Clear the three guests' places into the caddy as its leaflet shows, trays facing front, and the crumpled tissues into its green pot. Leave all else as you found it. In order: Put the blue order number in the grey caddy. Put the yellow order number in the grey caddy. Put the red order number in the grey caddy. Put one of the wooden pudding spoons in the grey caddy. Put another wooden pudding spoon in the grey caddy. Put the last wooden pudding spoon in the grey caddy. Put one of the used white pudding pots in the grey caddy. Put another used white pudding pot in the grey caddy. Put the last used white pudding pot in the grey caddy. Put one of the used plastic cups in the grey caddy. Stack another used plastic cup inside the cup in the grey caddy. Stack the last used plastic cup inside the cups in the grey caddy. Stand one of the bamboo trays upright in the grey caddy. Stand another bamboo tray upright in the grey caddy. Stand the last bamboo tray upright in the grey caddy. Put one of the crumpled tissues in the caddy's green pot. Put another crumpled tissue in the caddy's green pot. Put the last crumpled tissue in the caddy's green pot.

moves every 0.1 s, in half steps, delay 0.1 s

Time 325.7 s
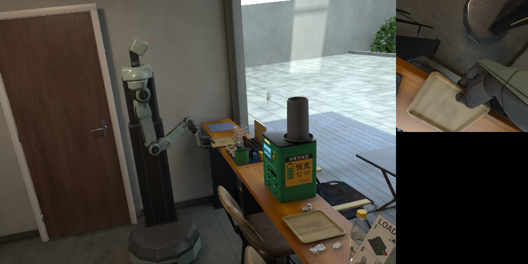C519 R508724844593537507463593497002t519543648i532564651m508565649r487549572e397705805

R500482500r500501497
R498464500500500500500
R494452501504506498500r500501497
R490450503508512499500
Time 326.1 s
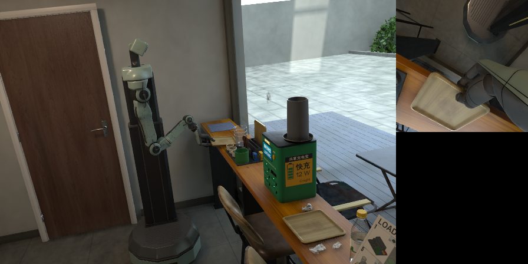C519 R507716844593537505463593501002t519543648i532563650m508565649r487550569e399705806

R484452502514518497500
R478458502519524496500r500501499
R474462503521528496500
R472464503524530497500
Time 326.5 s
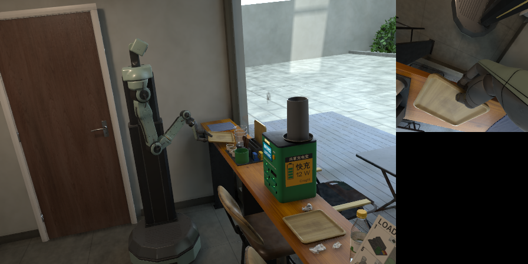C519 R502707844593535495466592518002t519543648i532563650m508565649r487551567e400705807

R471464505527532495500
R472466503529532495500
R476466499529534495500
R482464496529534495500
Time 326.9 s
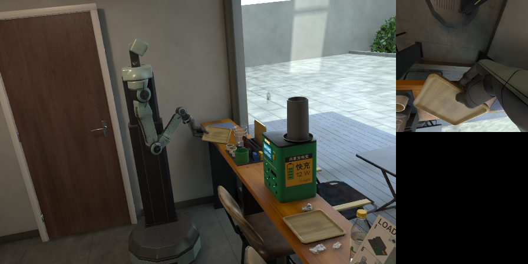C519 R495699843590536477479585548002t519543648i532563650m508565649r487552567e399705807

R489464491531534495500
R495466487530534497500
R502468484530532497500
R508468483530532497500
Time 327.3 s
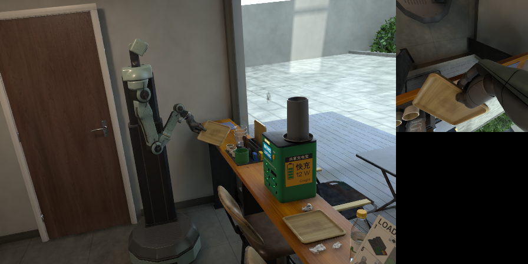C519 R494693840584541465493573569002t519543648i532563650m508565649r487552567e401705808

R510466479530532497500
R512466477530532497500
R517468476530532497500
R521468474530532497500
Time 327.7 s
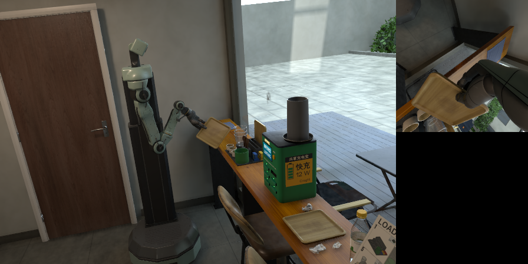C519 R497686835574550456513553584002t519543648i532563650m508565649r487552567e407704810

R523468472530532497500
R525468470532532497500
R525468468532530497500
R528468467532530497500
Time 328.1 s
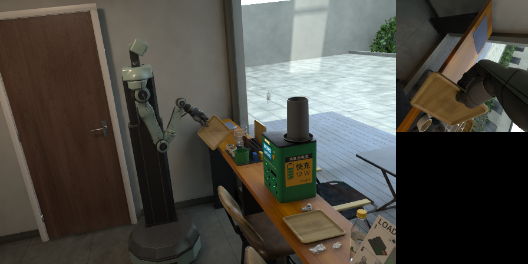C519 R502679828564562454535531589001t519543648i532563650m508565650r487552567e414702810

R530468467532530497500
R530468465532530499500
R532464463532528499500
R532462461532528497500
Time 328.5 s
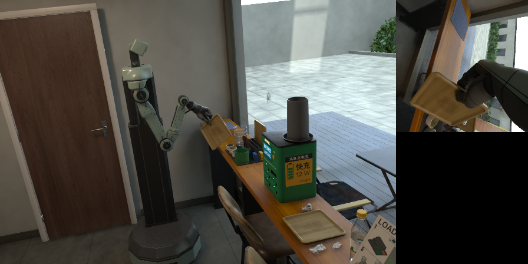C519 R508673820553574458555508583001t519543648i532563650m508565650r487552567e424700808

R532460459534528498500
R533458457534528498500
R535454455534528498500
R537448454534528498500
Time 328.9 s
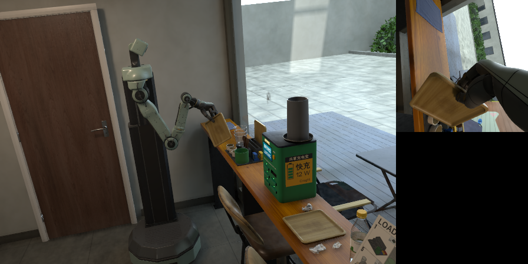C519 R517662810545584471573484566001t519543648i532563650m508565650r487552567e435696803

R542440448534528500500
R544434444536526500500
R547422437534524500500
R552410431532524501500
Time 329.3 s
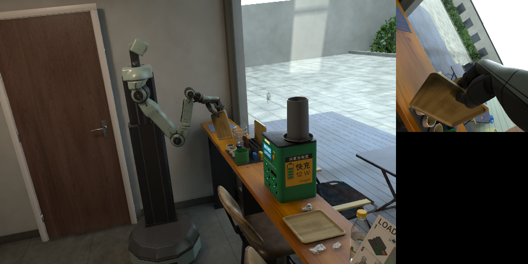C519 R527647798540591487585469543001t519543648i532563650m508565650r487552567e451686793

R561406434528522503500
R573412439524518503500
R589428453522516504500
R604450467518514504500
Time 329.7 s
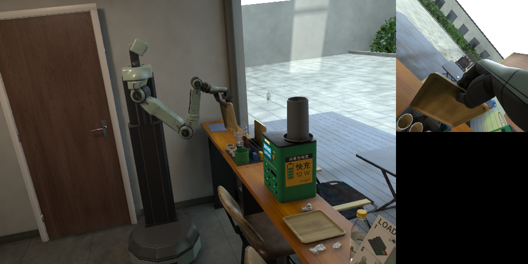C519 R542631787535594498590467527001t519543648i532563650m508565650r487552567e468668782

R608474483512510503500
R603494497506506503500t504525490i495486494
R590504503504504502500
R578506504502502500500
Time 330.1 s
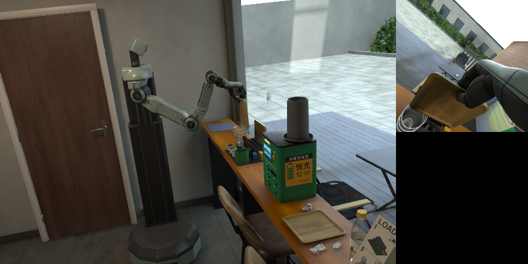C519 R564628784530595504593470519001t519544648i531563650m508565650r487552567e477656782

R564508505502502500500
R554510504
R540514502500502498500
R528516503500502498500
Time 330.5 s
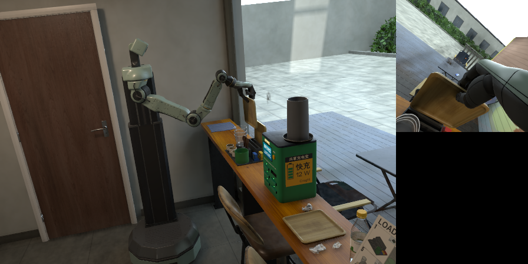C519 R578631785529596505594471517001t519544648i530563650m508565650r487552567e480651783

R514510503
hold
hold
hold
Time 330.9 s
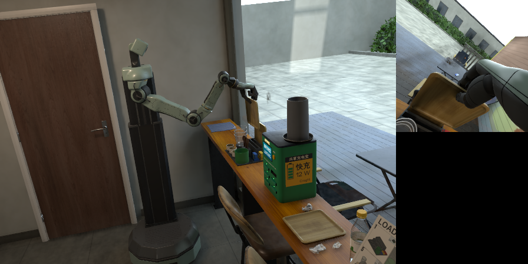C519 R579632785529595505594470517001t519544648i530563650m508565650r487552567e480651783

R498498502500500500500
hold
R506504505500502500500
R515512510498504502500
R521526512498504502500
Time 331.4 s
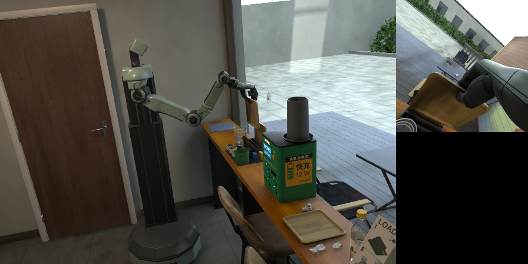C519 R580633786529596504594471516001t519544648i530563650m508565650r487552567e480651785

R517540512498504500500
R509556507498504500500
R502566502
R498566498
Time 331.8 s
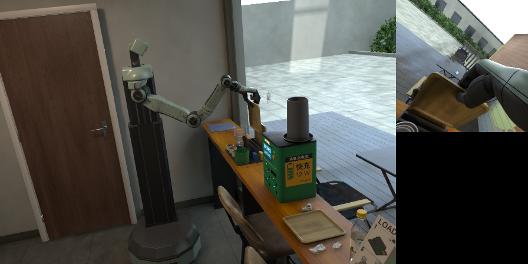C519 R583645788528596502595472514001t519544648i530563650m508565650r487552567e477658787

R498560498
R498554500
R498548502
R498538502
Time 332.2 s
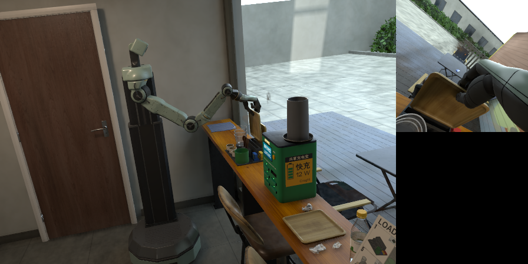C519 R583657787528596502595472514001t519544648i530563650m508565650r487552567e472665788

R500528500
R498518500
R498508500
hold
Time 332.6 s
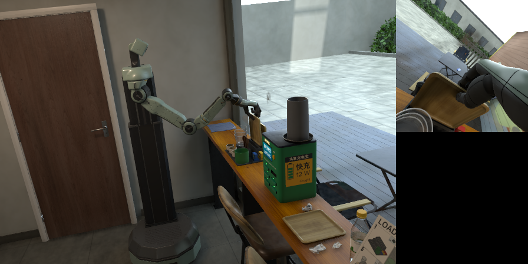C519 R583663788528596502595472514001t519544648i530563650m508565650r487552567e470667789

hold
R500498500
R502500500
R502504500
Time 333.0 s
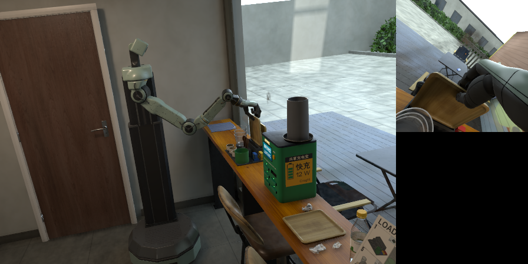C519 R583663788528596502595472514001t519544648i530563650m508565650r487552567e470667789

R500506500
R494502499
R490498499
R492498499
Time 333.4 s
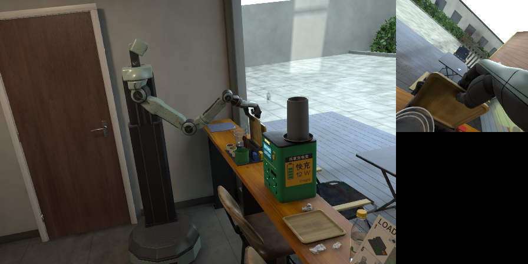C519 R583664788529596502595471514001t519544648i530563650m508565650r487552567e469668789

R496502500
R498504500
R500506500
R500504500
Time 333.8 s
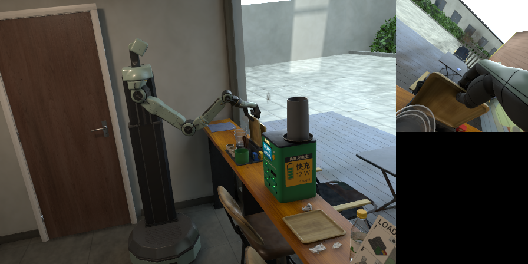C519 R582665787528596502595472514001t519544648i530563650m508565650r487552567e469669789

hold
hold
R502508500
R502520500
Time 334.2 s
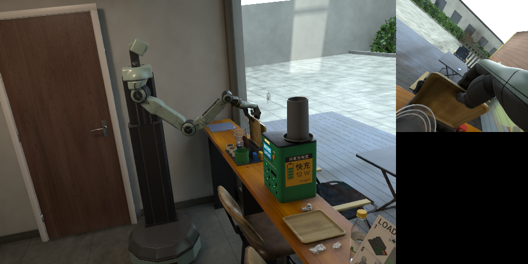C519 R583667787528596502595472514001t519544648i530563650m508565650r487552567e469669789

R502526500
R500524500
R498524500
R498524500
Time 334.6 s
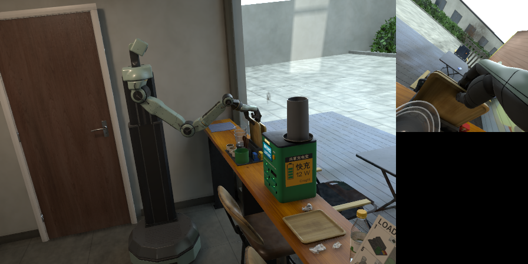C519 R583673787528596502595472514001t519544648i530563650m508565650r487552567e467672789

R498524500
R500522500
R500514500
hold
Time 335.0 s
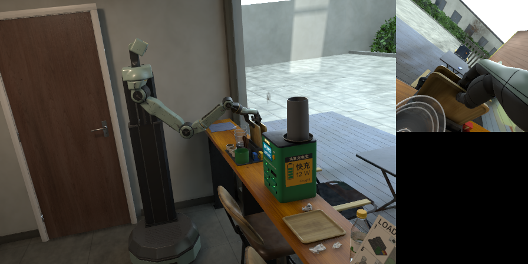C519 R582677787529596502595471514001t519544648i530563650m508565650r487552567e465674789

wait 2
Rt503522492i497488495m500491495
Rt502515495i498491497m500494496
Rt501505499i500497499m500498499
Rt500499500i501500500m499500500
Ri500501500m499501500
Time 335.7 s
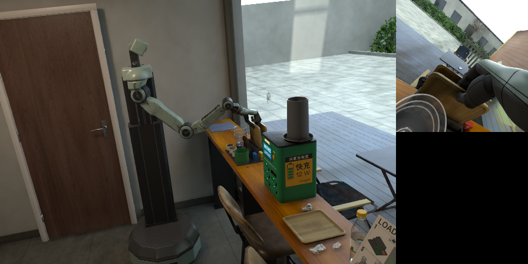C519 R582677787529596502595471514003t519542649i531564651m508565650r487552567e465674789

hold
Rt500501499i499502500m500502500
Rt500499499i500503499m500505500
Rt501495500i500508500m500511501r500499503
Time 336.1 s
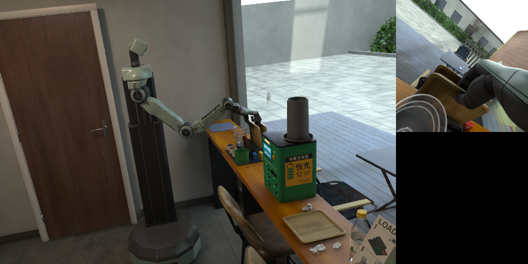C519 R582677787529596502595471514007t518539648i530566650m507564648r487551567e465674789

Rt501494500i500510500m501514501r500499506
R502500500i500507500m501516502r500499506
Rt501500500m501516503r500499507
Rt500502500m501516504r500499506
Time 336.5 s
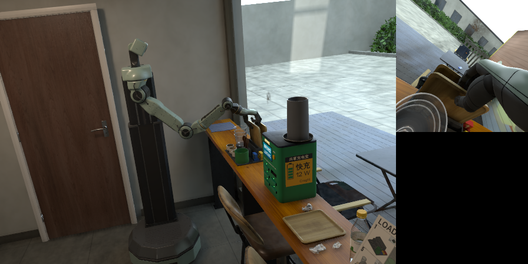C519 R582677787529596502595471514018t519534648i530575650m508569646r487550574e464674789

Rt500503500m501516505r500498505
Rm501516505r500499503
Rm501516505
hold
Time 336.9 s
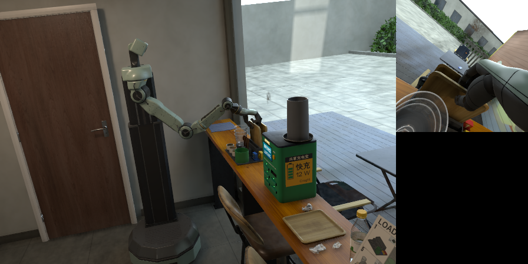C519 R582677787529596502595471513018t519537648i530575650m508574649r487548580e464674789

Rm501514504
hold
R508498503m501513504
R508494503
R510488503
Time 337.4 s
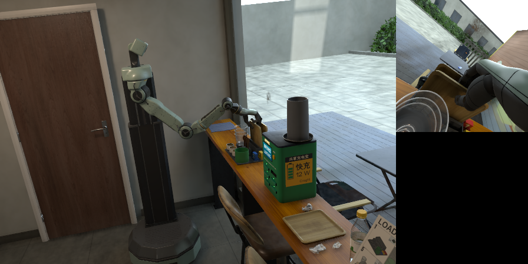C519 R582677787529596502595471513019t519537648i530575650m508576650r487548580e464674789

R512482503m501511503
R514478503
R514478503
R516482504m500509502
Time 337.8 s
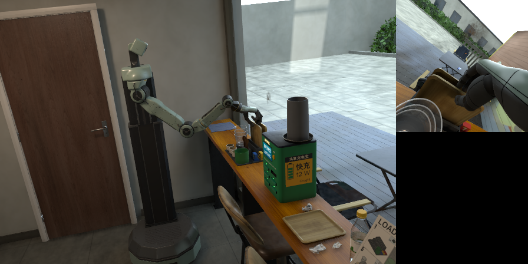C519 R583672787529596502595471513020t519537648i530575650m509578651r487548580e467671789

R514474503m500508502
R508470503m500506502
R502480500m500497499
R498492500m500491497
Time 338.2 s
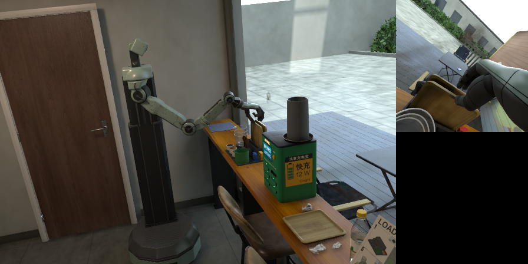C519 R585667788528596502595472514022t519537648i530575650m509582652r487548580e470668789

Rm500491497
hold
hold
R491496489t500499500i501501500m500501500
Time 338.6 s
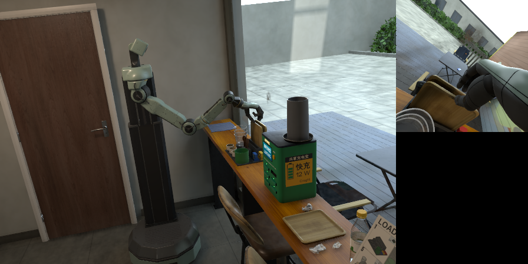C519 R585667788528596502595472514019t519537648i530575650m509575650r487548580e470668789

R478494476
R466502460502500502500i500501500
R457512449
R450520438500498502500
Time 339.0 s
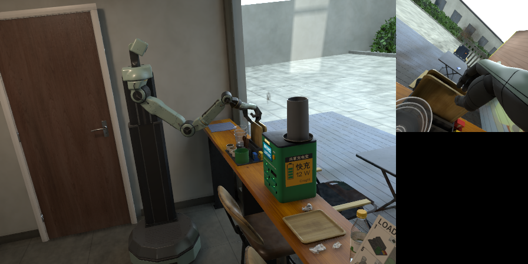C519 R578667780528596503595472514021t519536648i531576650m509577650r487548580e466671785

R445526432500498502500
R438530423502498504500
R432532416
R429534414500498504500
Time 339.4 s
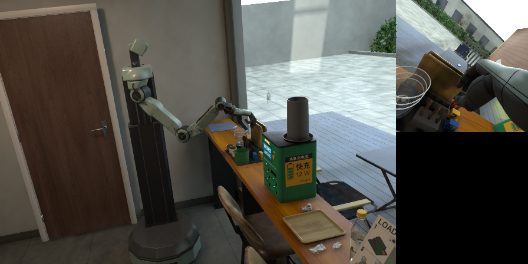C519 R565674763527596503595473515021t519536648i530576650m509577650r487548580e457678776

R431536414500498504500
R433536414500498504500
R432536416500498504500
R438534421
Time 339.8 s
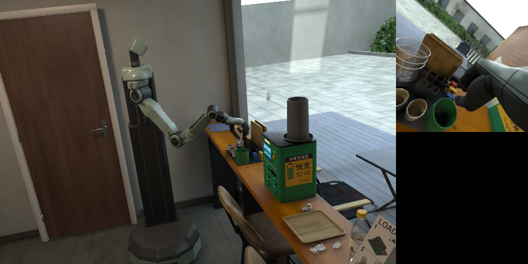C519 R547683742524597503595475517021t519536648i530576650m509577650r487548580e447683769

R447532428502500504500
R456530439
R461528448
R468522456500498502500
